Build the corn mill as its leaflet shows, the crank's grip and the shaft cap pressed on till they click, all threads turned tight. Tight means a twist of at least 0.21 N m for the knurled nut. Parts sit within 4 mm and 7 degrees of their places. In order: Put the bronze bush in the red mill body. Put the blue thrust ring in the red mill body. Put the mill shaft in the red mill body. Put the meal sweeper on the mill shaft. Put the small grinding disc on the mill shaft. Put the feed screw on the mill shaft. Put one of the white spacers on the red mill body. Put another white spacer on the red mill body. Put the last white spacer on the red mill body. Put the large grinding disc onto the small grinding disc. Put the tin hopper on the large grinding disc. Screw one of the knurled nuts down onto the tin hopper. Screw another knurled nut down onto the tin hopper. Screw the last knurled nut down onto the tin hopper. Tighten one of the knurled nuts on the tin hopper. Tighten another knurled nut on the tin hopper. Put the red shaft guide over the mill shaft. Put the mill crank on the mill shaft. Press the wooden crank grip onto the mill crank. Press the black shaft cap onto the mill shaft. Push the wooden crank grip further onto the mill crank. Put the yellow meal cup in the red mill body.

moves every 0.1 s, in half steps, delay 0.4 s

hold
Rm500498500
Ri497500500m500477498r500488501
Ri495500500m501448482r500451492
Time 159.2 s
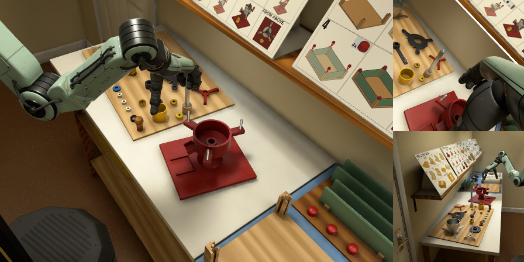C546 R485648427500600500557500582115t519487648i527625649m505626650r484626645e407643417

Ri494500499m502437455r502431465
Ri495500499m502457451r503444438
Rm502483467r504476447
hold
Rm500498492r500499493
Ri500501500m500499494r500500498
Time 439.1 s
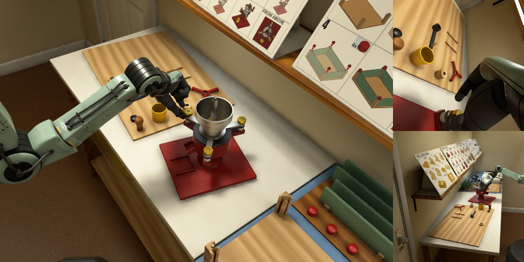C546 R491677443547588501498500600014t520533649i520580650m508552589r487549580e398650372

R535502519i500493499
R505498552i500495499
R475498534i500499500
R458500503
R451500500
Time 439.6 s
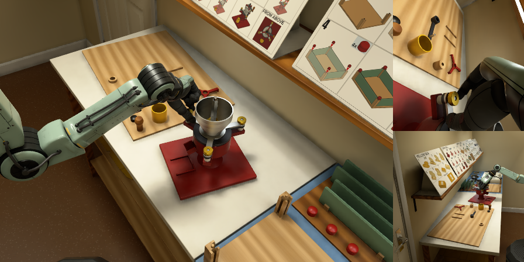C546 R503677442547588501498500600016t520531649i520580650m508552589r487549580e407649376

R451500509
R467500478t504508499
R493500448t503508499
R522500469t501502500
R543500501t499499500
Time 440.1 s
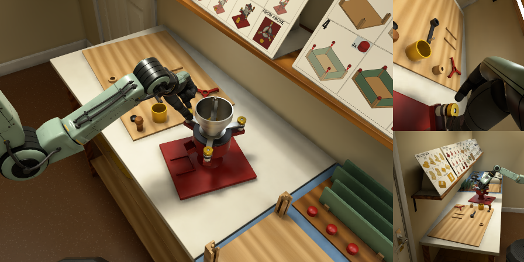C546 R493677446547588501498500600019t518528650i520580650m508552589r487549580e401650374

R555500500
R557502490
R534502517i500493499
R505498552i500495499
R475498536i500499500
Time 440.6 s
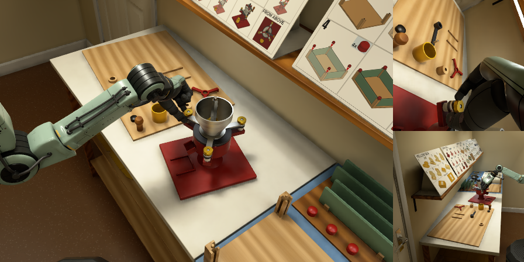C546 R498677441547588502497500600016t520533649i520585651m508552589r487549580e403650374

R462500502i500501500
R471500490
hold
Rt504505499
hold
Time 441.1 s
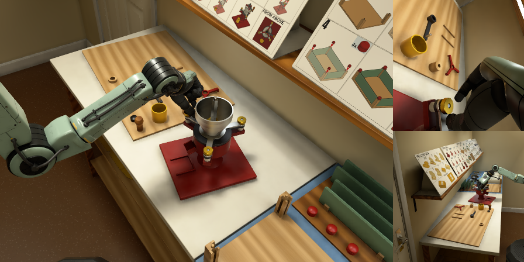C546 R500677446547588500498501600017t517530649i520579650m508552589r487549580e405649376

R495500505t504505499
R476500513t503506499
R460500515
R469500480t503510499
R495498448t502509499
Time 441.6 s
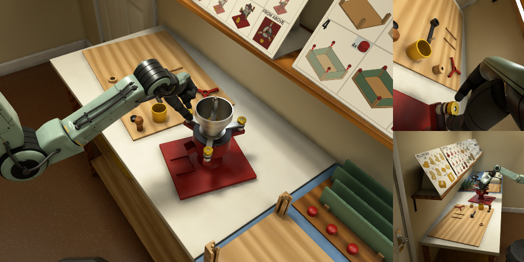C546 R497677445547588501498500600017t518529649i521580650m508552589r487549580e403650375

R522500467t499500500
R543500501t498496501
R553502501
R555502490i499496499
R534502517i500493499
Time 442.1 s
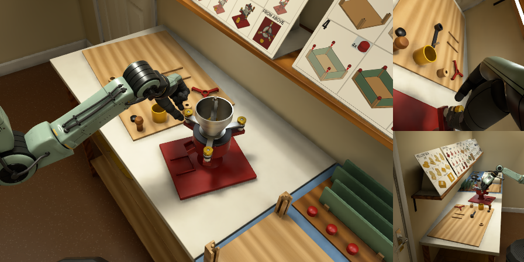C546 R493677440547588502498500600010t522537648i521580650m508552589r487549580e399650372

R507498552i500495499
R477498536i500499500
R458502503
R449500501t501501499i500501500
R451498509t503504499
